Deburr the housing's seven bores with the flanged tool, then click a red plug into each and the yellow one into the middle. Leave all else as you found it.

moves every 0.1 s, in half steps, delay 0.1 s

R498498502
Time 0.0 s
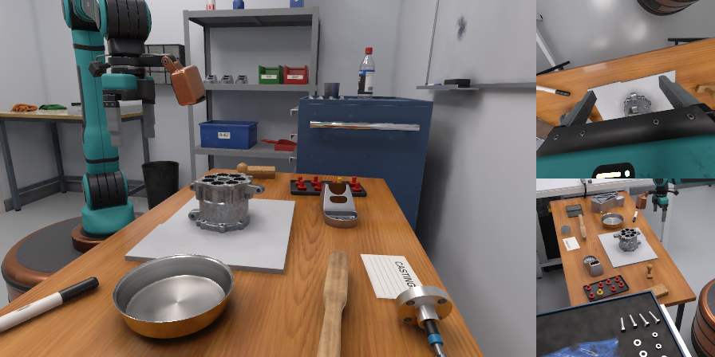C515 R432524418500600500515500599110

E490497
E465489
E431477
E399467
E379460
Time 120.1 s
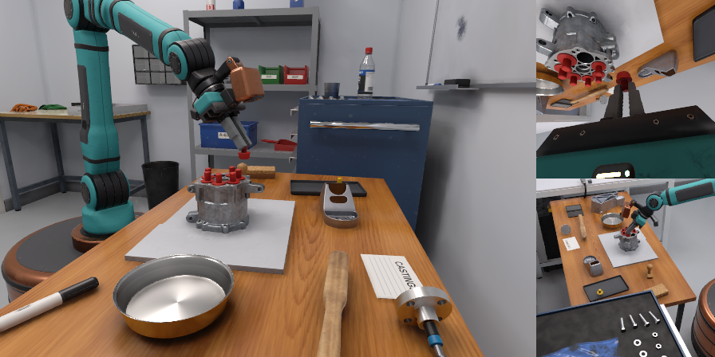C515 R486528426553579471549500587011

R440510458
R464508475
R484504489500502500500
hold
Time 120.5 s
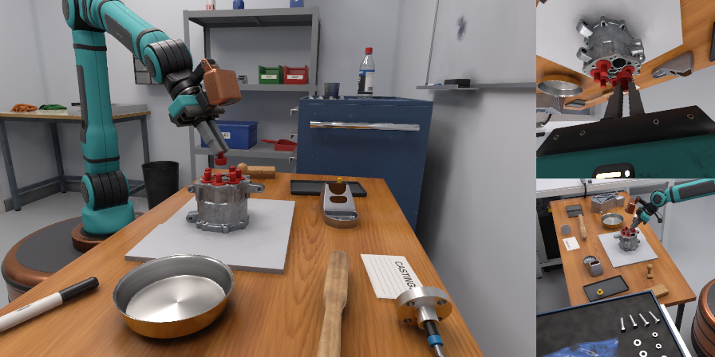C515 R476530419552579469551500586011

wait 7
R498496504
hold
hold
R498506504
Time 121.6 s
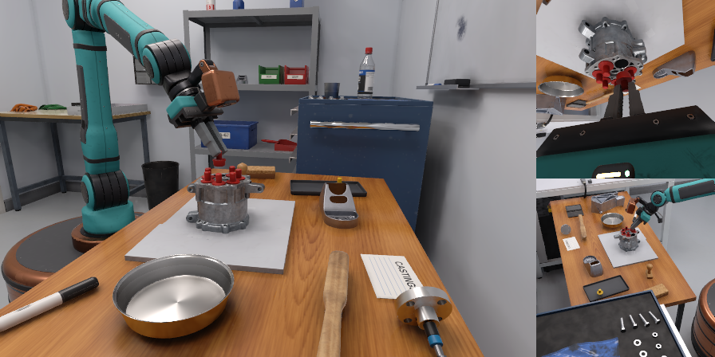C515 R476530418552579469552500585011

R496516505
R496524505
R498526504
R498526504
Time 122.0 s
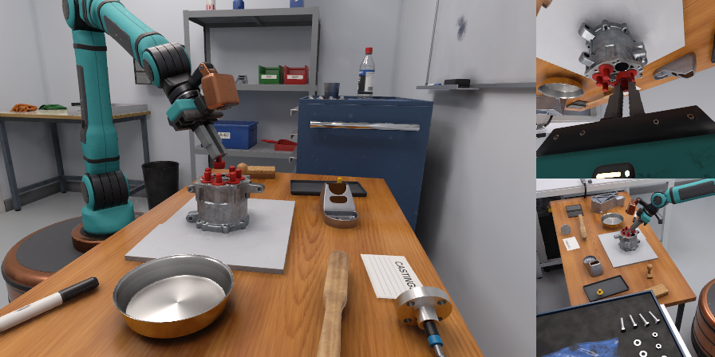C515 R476532419552579469552500585011

R499524503
R499524503
R498524501
R499526503
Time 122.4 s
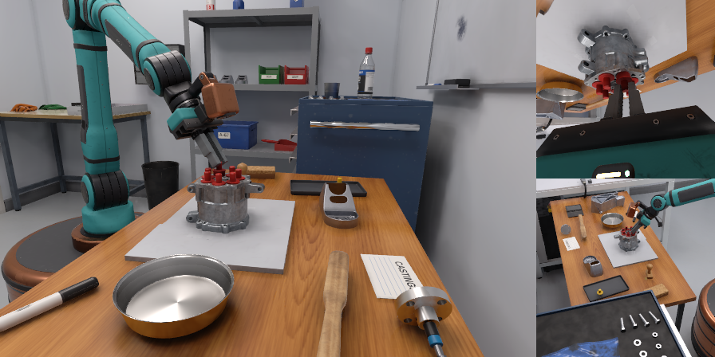C515 R476537419552579468552500585011

R499522503
R499522503
R499524503502500503500
R498524504
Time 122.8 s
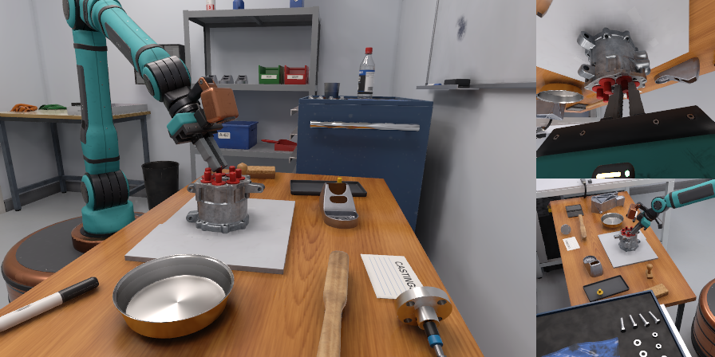C515 R476539419553578468552500585011

R498522504
R499510503
R499498503
hold
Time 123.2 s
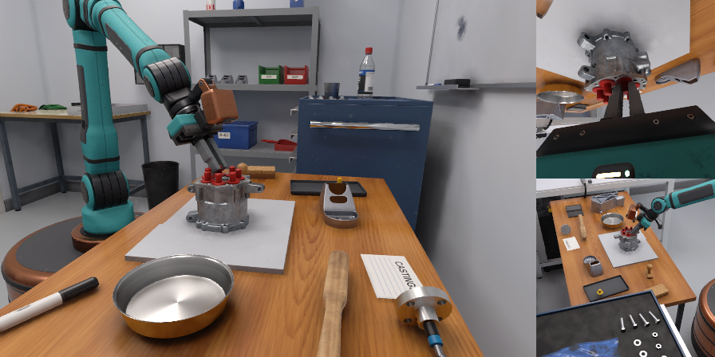C515 R476539419553578467552500585011

R499496503
hold
hold
R498496501500500500500
hold
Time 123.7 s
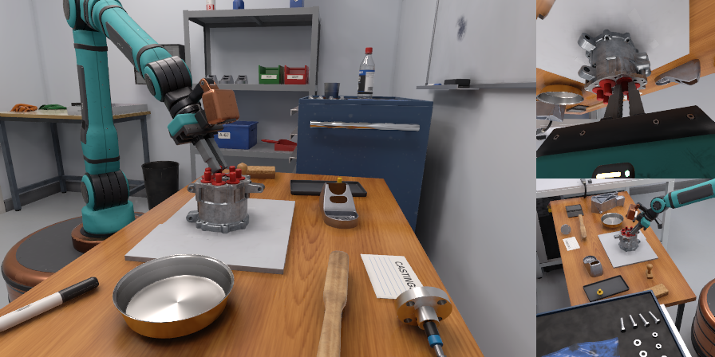C515 R476539419552580468552500585011

hold
hold
R499496503500500500510
R499496503500500500507
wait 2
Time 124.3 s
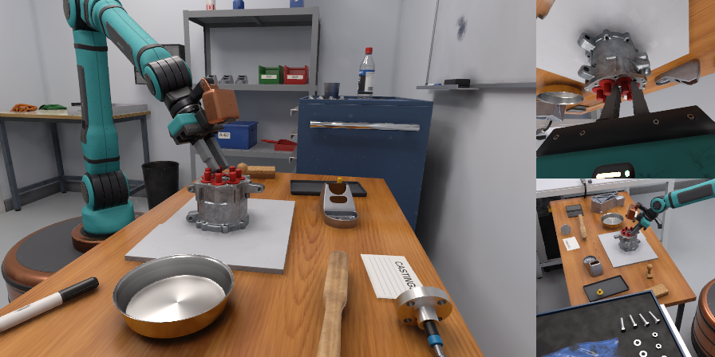C515 R476539419552580468552500585020

hold
R497492502
R498484504
R500468504
R504454507
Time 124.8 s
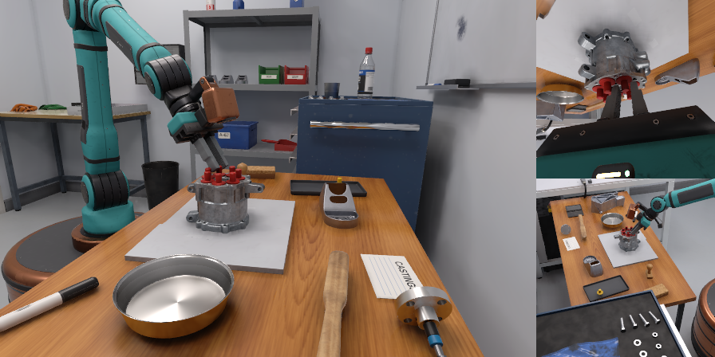C515 R476538419552580468552500585018

R518446517500498500500
R536446532500496500503
R565456556500492500500
R591470581500490500500
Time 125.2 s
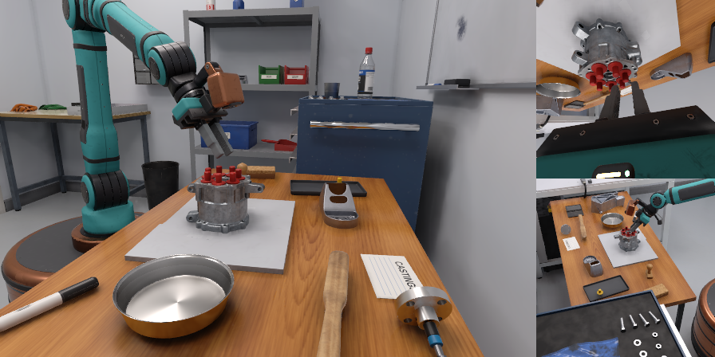C515 R479530422552580469551500586021

R613482598500488500500
R624490609500486500500
R632496615500484500500
R634496617502484499504
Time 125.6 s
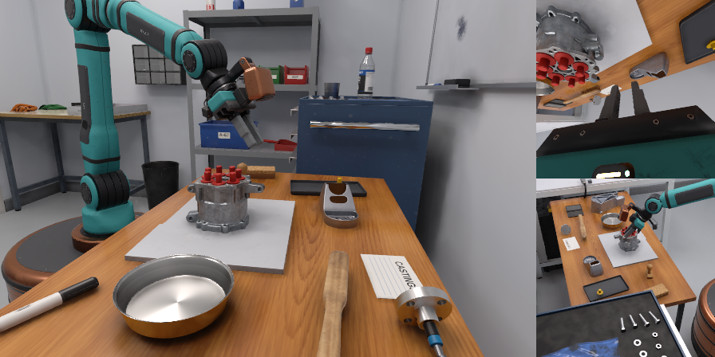C515 R497528436553580472546501589021

R635498618502484499500
R635498618502484499500
R633504616502484499500
R631512614501484497500
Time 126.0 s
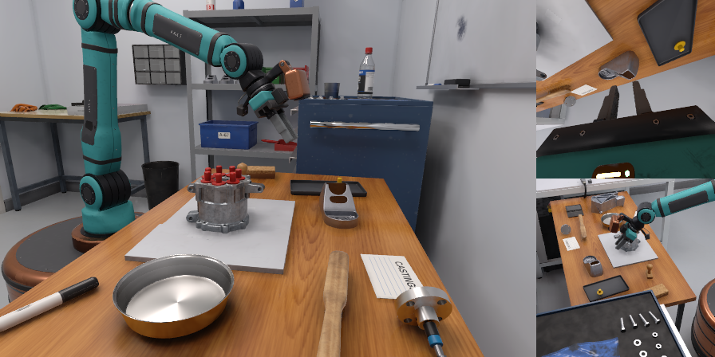C515 R518528455555580477538501593025

R623534608499486498500
R615556602499486498500
R605580592500488500500
R595598582502488499500
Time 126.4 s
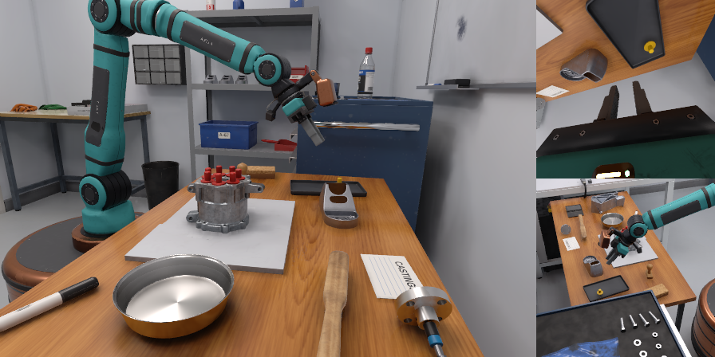C515 R538534471557580481531501595025

R579600570502490499500
R560590555
R539566537
R520544521
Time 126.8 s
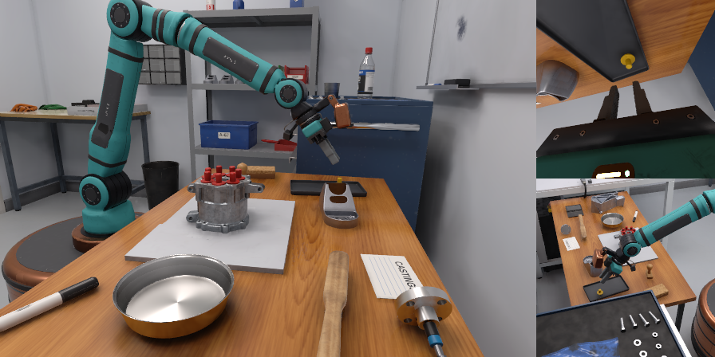C515 R551549482557580484526500596025

R509524510500498500500
hold
hold
hold
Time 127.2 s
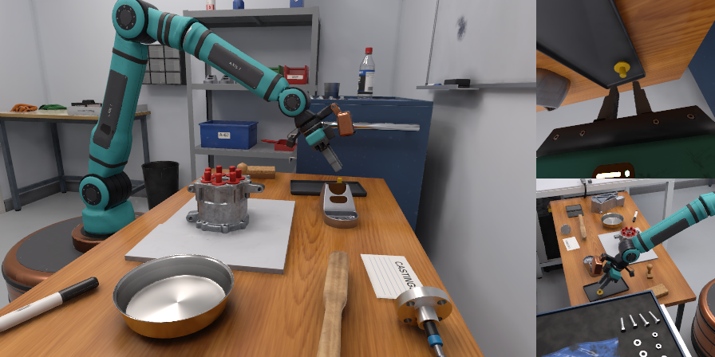C515 R553553484557580485525500597025

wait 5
R498498499
hold
hold
hold
R500508500
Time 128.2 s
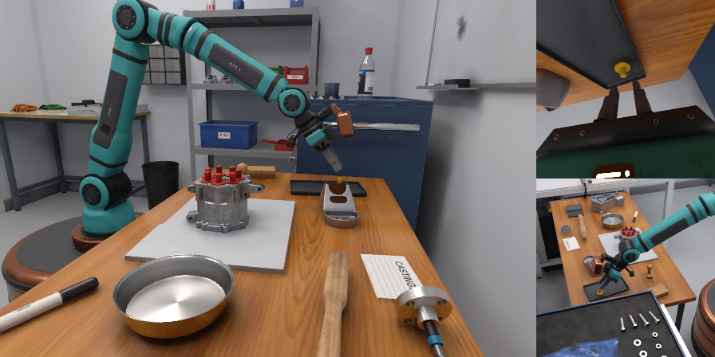C515 R553554484557580485525500597025

R503520497
R507536496
R507544496
R506540498
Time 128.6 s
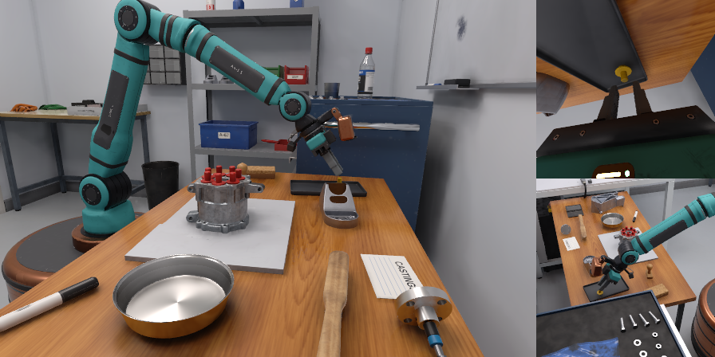C515 R553557483557580485525500597025

R504528499499500498475
hold
hold
hold
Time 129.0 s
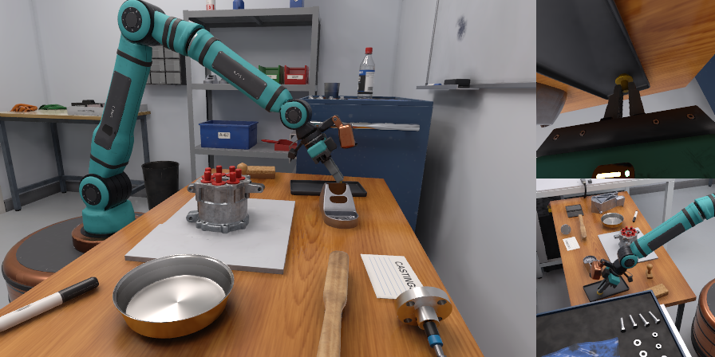C515 R554562483558580485525500597011

R500500500
R498488499
R497470497
R489436490
R481402484500502500500
R468372471500504500500
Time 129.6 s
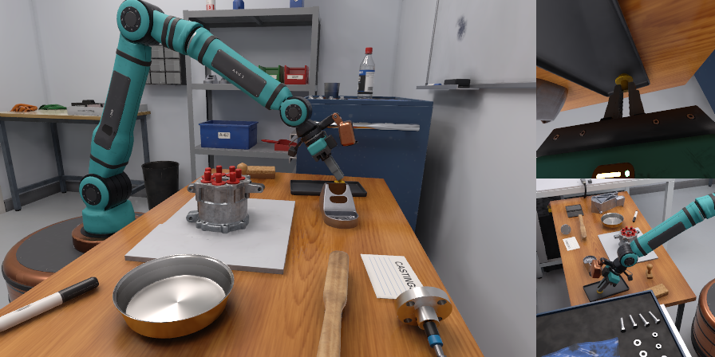C515 R554559482558580485525500597011

R456356460500506500500
R442354447500506500500
R431368438500508500500
R415396422500510500500
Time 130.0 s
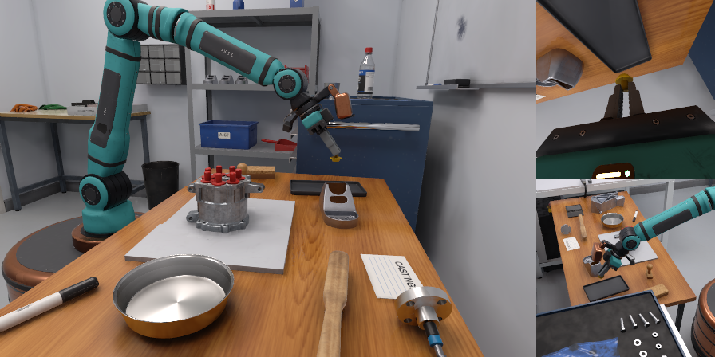C515 R549541478558580484527500596011

R402426408500512500500
R387458393500514500500
R378478385500514500500
R371490380498516501500
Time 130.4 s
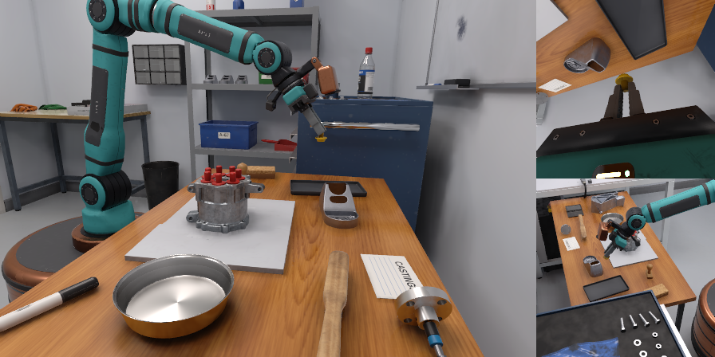C515 R534524463557580481533500594011

R369496378499516503500
R368498378499516503500
R368500378499516503500
R367498378498516501500
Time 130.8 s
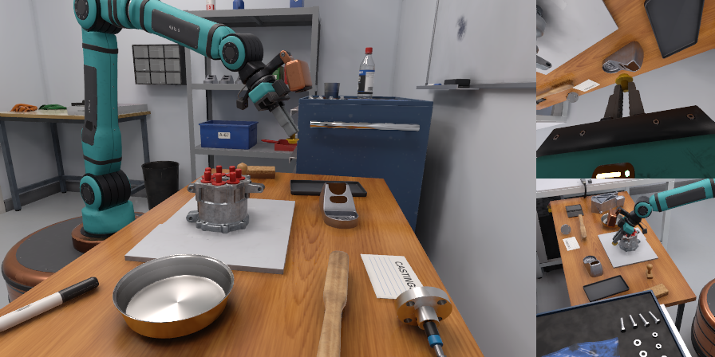C515 R516523446555580477540499592011

R368500379498516501500
R375508383498516501500
R384520394498514501500
R406532412498512501500
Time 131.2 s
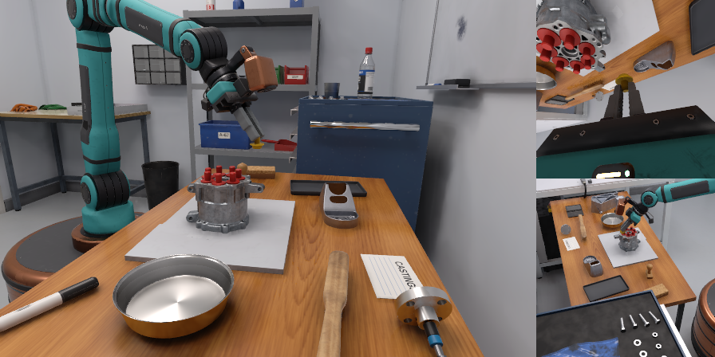C515 R493523424553580472548499588011

R427538433498510501500
R452536459
R475530478
R489516493500502500500
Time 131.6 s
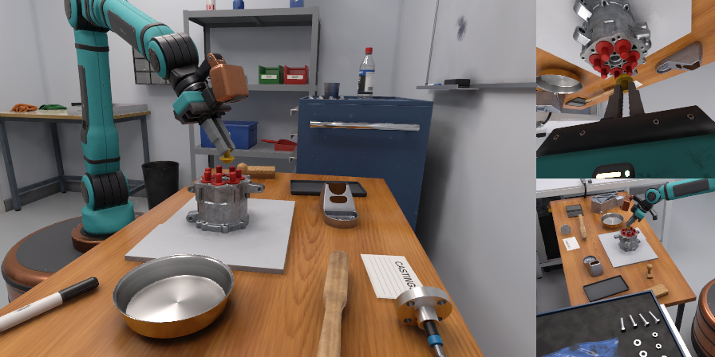C515 R480529412551580468553500585011

hold
hold
R498498501
hold
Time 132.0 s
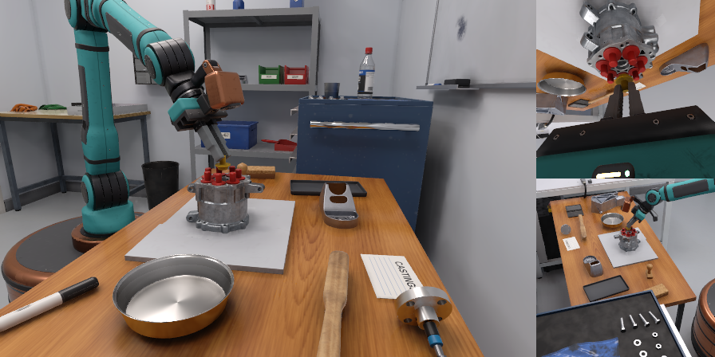C515 R479531411551580468554500584011

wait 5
R498496504
hold
hold
R498506504
R497516507
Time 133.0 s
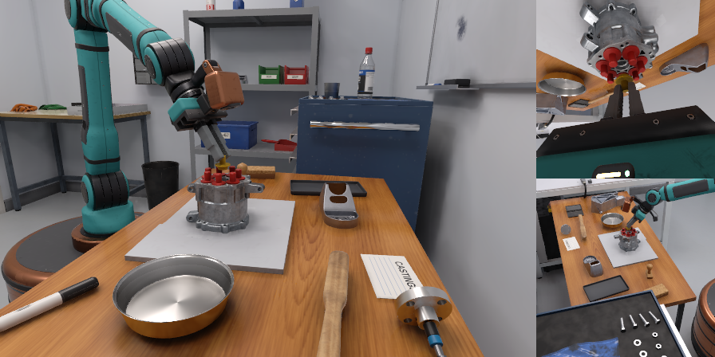C515 R479531411551580468554500584011

R497524507
R498524504
R498522501
R498522501
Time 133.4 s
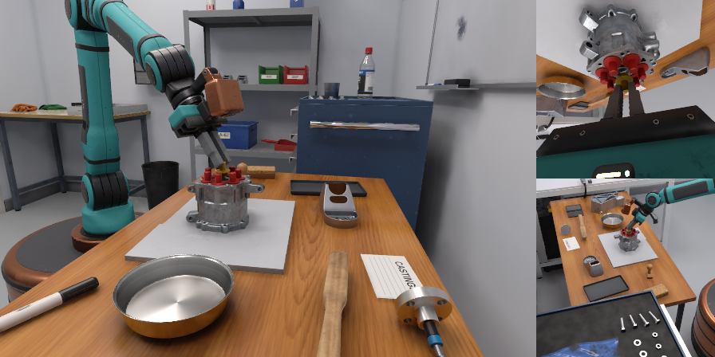C515 R479535411551580468554500584011

R498520504
R498518504
R498518504
R499516503
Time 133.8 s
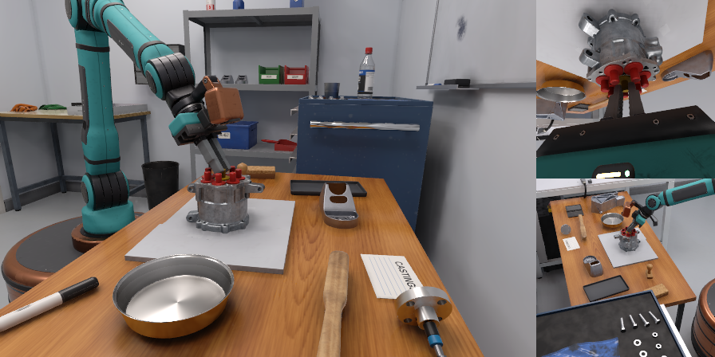C515 R478538411551580468554500584011

R499520503
R499524503
hold
hold
